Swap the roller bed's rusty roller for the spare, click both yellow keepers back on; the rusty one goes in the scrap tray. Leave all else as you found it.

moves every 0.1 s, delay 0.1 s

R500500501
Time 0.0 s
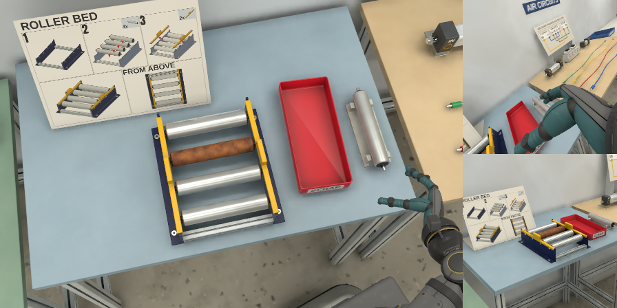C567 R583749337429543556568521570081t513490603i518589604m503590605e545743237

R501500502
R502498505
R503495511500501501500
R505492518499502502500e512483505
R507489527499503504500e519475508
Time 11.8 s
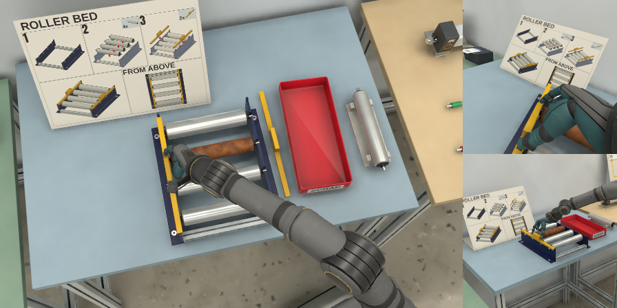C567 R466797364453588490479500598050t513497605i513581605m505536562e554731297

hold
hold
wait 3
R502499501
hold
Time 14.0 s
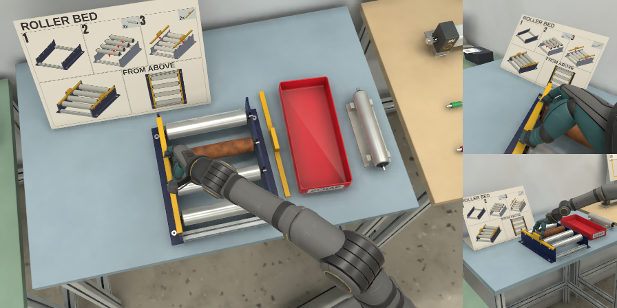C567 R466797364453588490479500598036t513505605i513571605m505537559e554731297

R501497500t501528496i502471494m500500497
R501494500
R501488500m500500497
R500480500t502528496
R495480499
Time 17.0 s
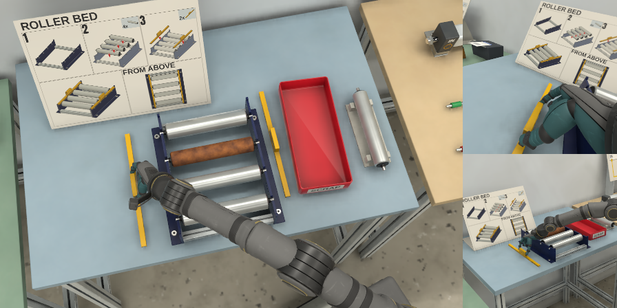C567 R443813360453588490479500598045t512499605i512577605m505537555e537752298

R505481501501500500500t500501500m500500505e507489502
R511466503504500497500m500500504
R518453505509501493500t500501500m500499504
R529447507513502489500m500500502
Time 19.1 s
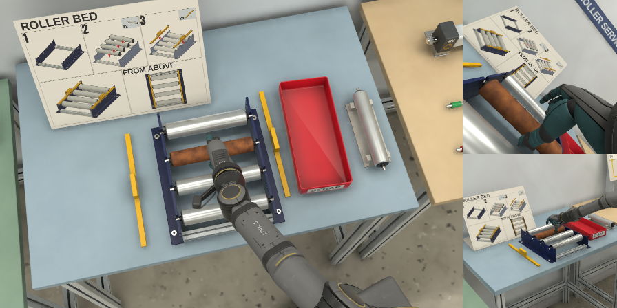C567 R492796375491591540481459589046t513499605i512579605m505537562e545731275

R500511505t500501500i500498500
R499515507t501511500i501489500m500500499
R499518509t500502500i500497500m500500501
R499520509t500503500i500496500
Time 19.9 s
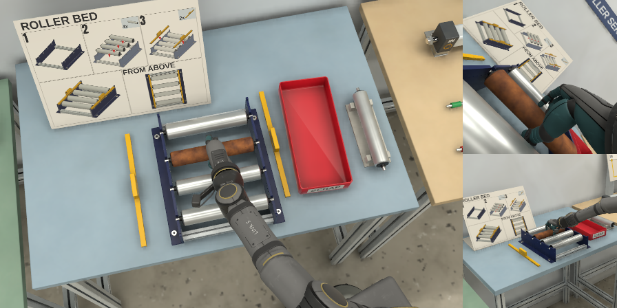C567 R491805378491591540481459589033t513508605i513569605m505537563e538738277

Rt500513499i501485498m500500497
Rt500500499i500499500m500500499
R501500501t500499500i500505500
Rt500495500i500508500m500500501
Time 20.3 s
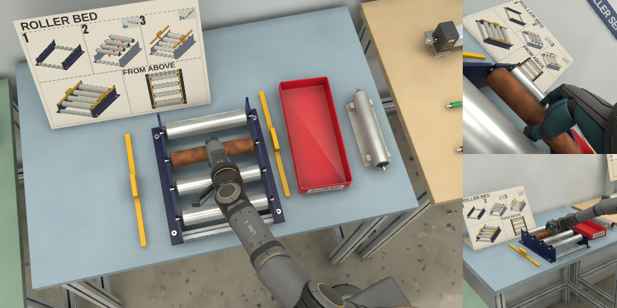C567 R490805378491591540481459589027t513512604i513565605m505537561e538738277

Rm500500501
Rt500503500i500497500
Rt500506500i500495500
hold
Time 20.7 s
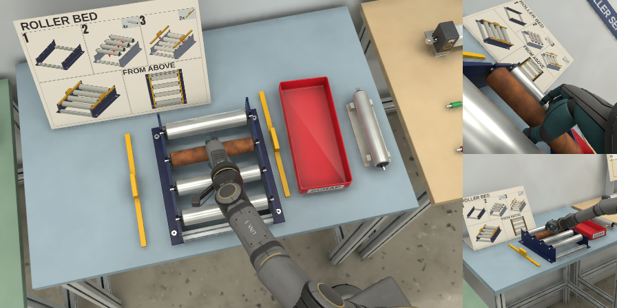C567 R491805378491591540481459589027t513512605i513567605m505537562e538738276

Rt500505500i500495500
Rt500504500i500495500
Rt500499500
Rt500502500i500498500
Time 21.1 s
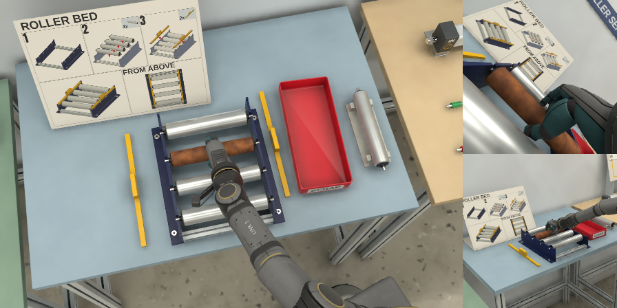C567 R491805378491591540481459589022t513515605i513563605m505537562e538738277

Rt501510498i501491498m500500498
Rt501518496i501484496m500500497
Rt501520495i502482495
R501498500t501520495i502481495m500500497
R501494500m500500497
R501489500
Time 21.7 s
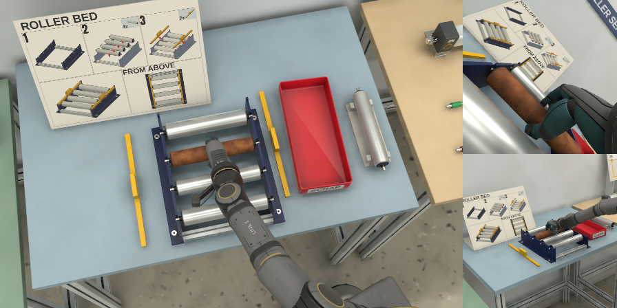C567 R491806378491591540481459589020t513517604i513561605m505537559e538738276

R501479500m500500497
R501470500500499500500
R504460501499493499500
R510456504498486498500m500500498
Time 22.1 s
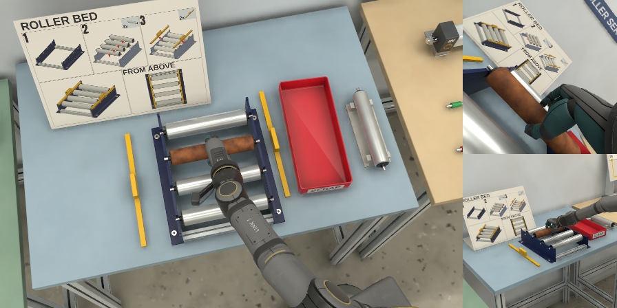C567 R491798378491591539479460589020t513517604i512561605m505537555e543733278

R525461508497480497500
R539473511497477497500
R541483511498479497500m500501498
R537491509498483498500
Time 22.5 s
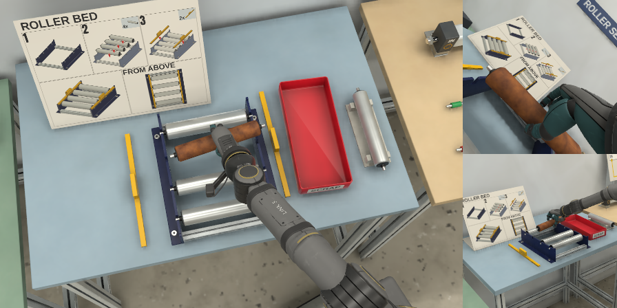C567 R499789381487593534459464584020t513517604i512561605m505537554e559723285

R529495507499487499500
R526497507499489499500
R525499506499490499500
R525499507498490499500
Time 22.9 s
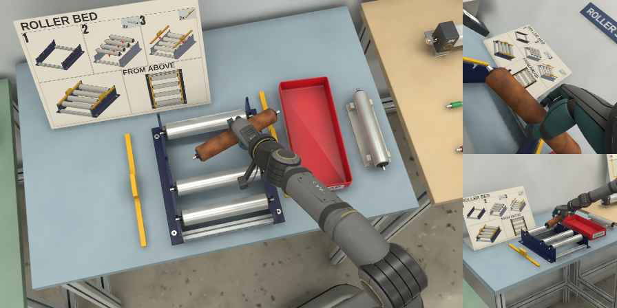C567 R508789383484594531448466578020t513517604i512561605m505538552e572720291

R525498507498490499500
R525497507499490499500
R526496507499490499500e549507521
R526496507499490499500e548511520
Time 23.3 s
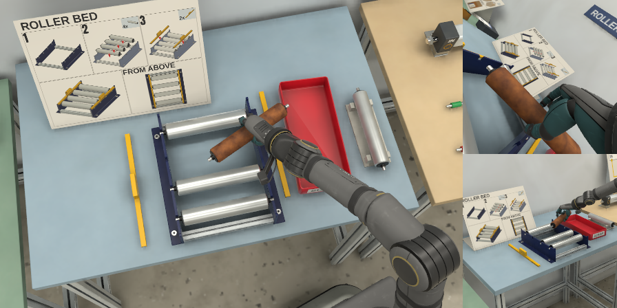C567 R514789385483595528440468574020t513517604i512561605m505538552e586721299

R529497508498488499500e554518523
R539497512498484499500e572533530
R551496515497479498500
R562493519497476498500
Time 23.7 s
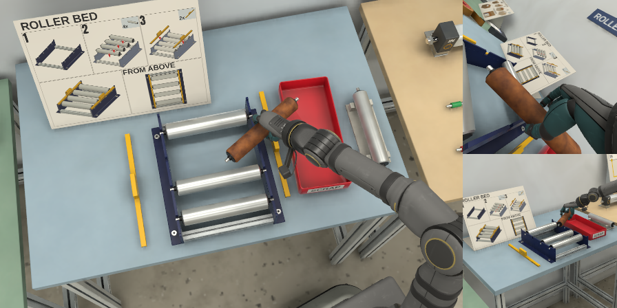C567 R523790387482596523430471566020t513517604i512561605m505538552e605729307

R567493520497474498500
R568496520497473498500
R563503518497473497500
R552515515496473497500
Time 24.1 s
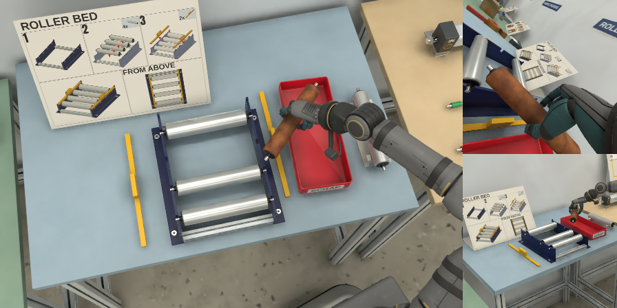C567 R543788393480597515415475546020t513517604i512561605m505538552e625749315

R538527511496474496500
R522536506496476496500
R511537503497481497500
R503527500498488498500
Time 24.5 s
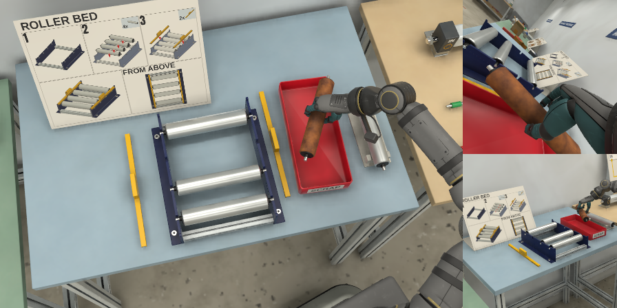C567 R555795396480598506405479522020t513517604i512561605m505538552e625761321

hold
hold
R500501500
hold
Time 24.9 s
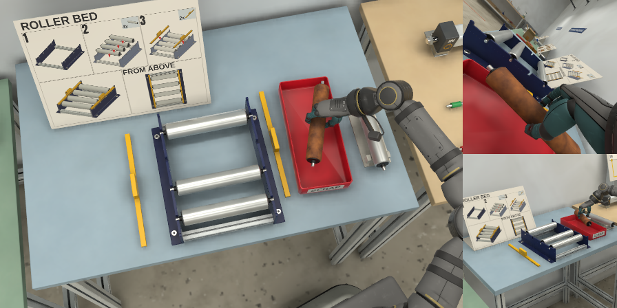C567 R555800396481598503403480515020t513517604i512561605m505538552e624763323

hold
R499507500500499499500
R499515499
R499525499
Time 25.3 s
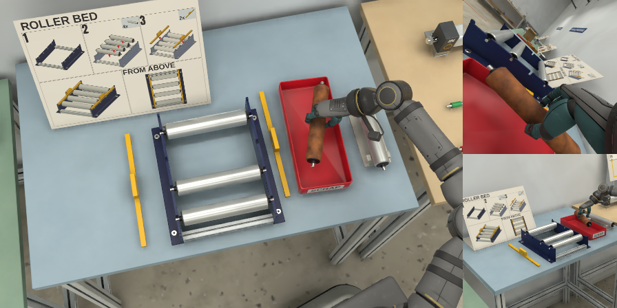C567 R555803396481598503403481515020t513517604i512561605m505538552e623764323

R499531499
R500530499
R500526500
R500518500
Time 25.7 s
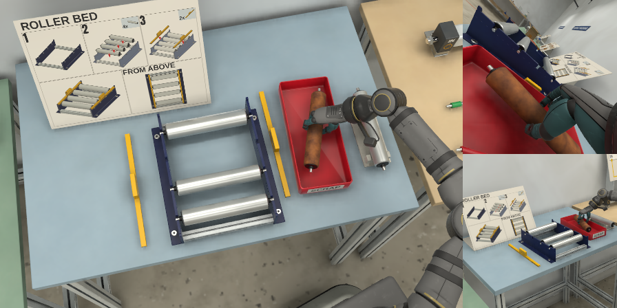C567 R555811395482598503403481514020t513517604i512561605m505538552e624767323

R500511500
hold
R500502500
R500500500
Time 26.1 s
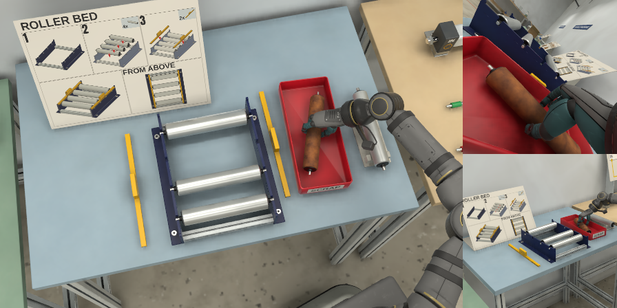C567 R555814396482598503403481514020t513517604i512561605m505538552e624769323

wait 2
Rt500510498i501491498
Rt500499500i500499500
Ri500501500
Rt500498500i500501500
Rt500498500i500502500
Rt500498500i500502500
Rt500492500i500509500m500499504
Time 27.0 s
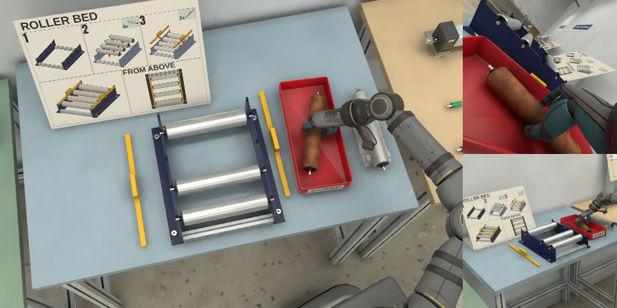C567 R555814396482598503403481514024t512514605i512564605m505538552e624769323

R500498500t500491500i500509500m500498506
R500494500m500499507e501503500
R500487500m500500505e500499500
R500477500m500500504
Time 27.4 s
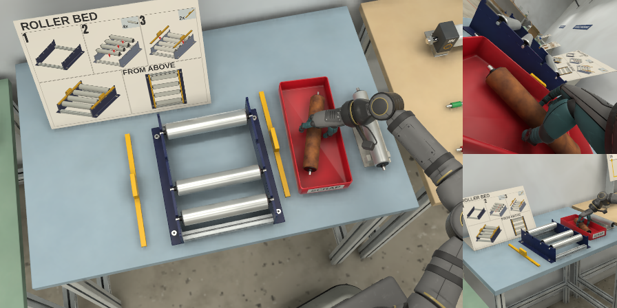C567 R555813395482598503403481514036t512505605i512573605m505536559e625769323

R500469500500501500500m500500503
R501467500500505500500
R503471499501510500500
R506479499502516500500
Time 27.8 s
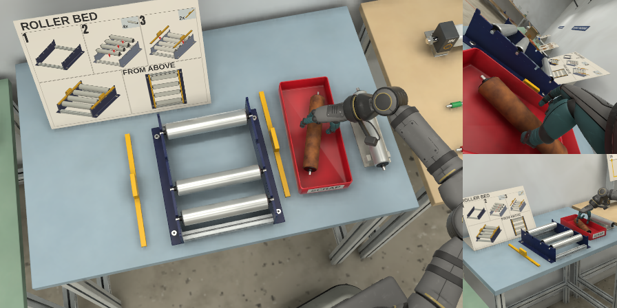C567 R555805396482598504403481517037t512505604i512573605m505536562e625764322

R508486499503521500500
R509492499504525501500
R510494499504527501500
R510495499504527501500
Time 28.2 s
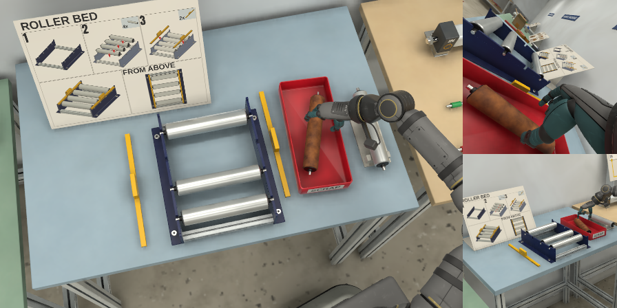C567 R558800396484598512411480540037t512505604i512573605m505536562e630756315

R510495499504527500500
R510495500504527500500
R510495500504527500500
R509495499503527500500
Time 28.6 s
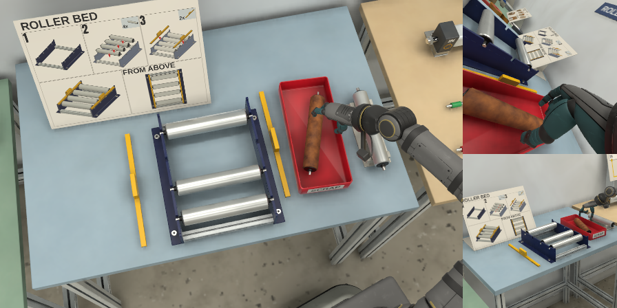C567 R561799396488597519423478561037t512505604i512573605m505536562e628743307

R509496499503527500500
R509497499503527500500
R510498500504527500500
R510498500504524500500
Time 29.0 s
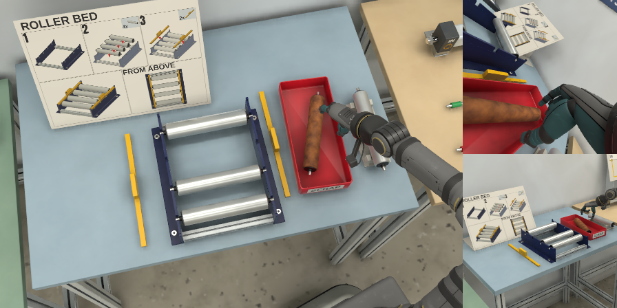C567 R564798396494597525444476579037t512505604i512573605m505536562e613727299

R509496501504522500500
R508496501504519500500
R507495501503517500500
R507495501503516500500
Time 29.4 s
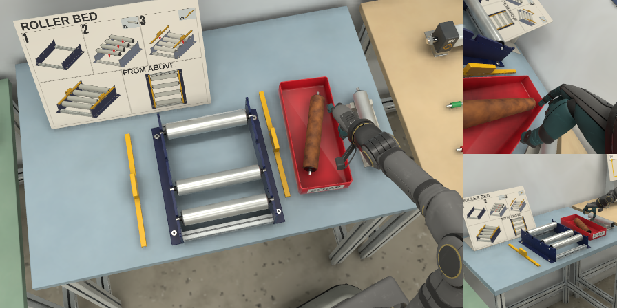C567 R566799396500596528463474589037t512505604i512573605m505536562e594719295

R507495501503515500500
R507496501503514500500
R507497501503515500500
R508498501502517499500
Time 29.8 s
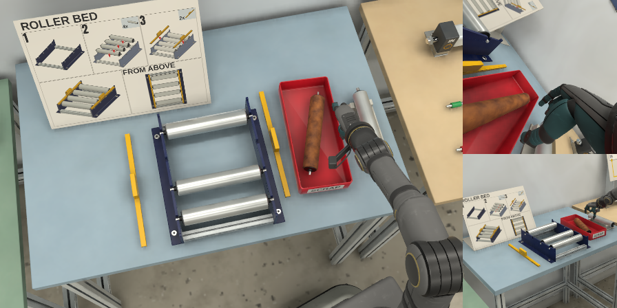C567 R568798396504595531478471593037t512505604i512573605m505536562e581718292

R508498501503518499500
R509497502503521499500
R510497502504524499500
R510496502505526499500
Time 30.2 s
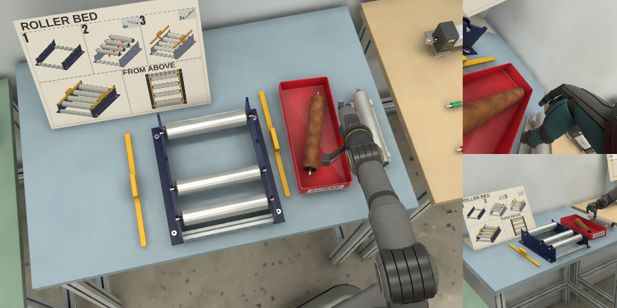C567 R572799396511595531500469595037t512505604i512573605m505536562e565722289

R510495502505527499500
R509495502505527499500
R510497502505527499500
R509499502505527499500
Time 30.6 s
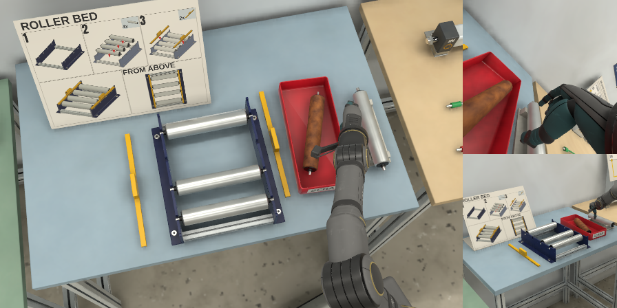C567 R575797396520593530526465590037t512505604i512573605m505536562e545734287

R509501502505527499500
R509503502504528499500
R509505501504528500500
R510506501504528500500
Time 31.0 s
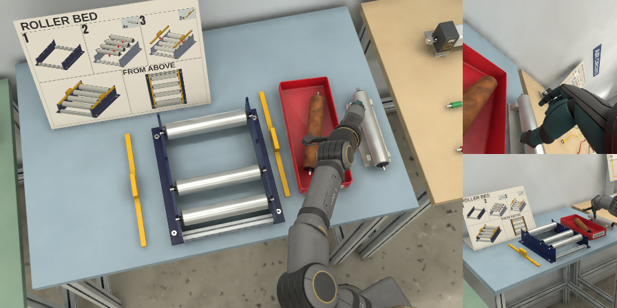C567 R578798396528592528548461579037t512505604i512573605m505536562e532751288

R510506501504527500500
R510505502504527499500
R510506502503527500500
R510506502503528500500
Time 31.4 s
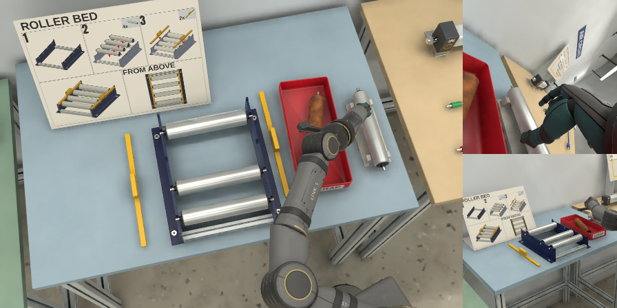C567 R581799397535591523568458560037t512505604i512573605m505536562e529765293

R511506502503528500500
R511505502504527500500
R511505501504527500500
R509505501503523500500
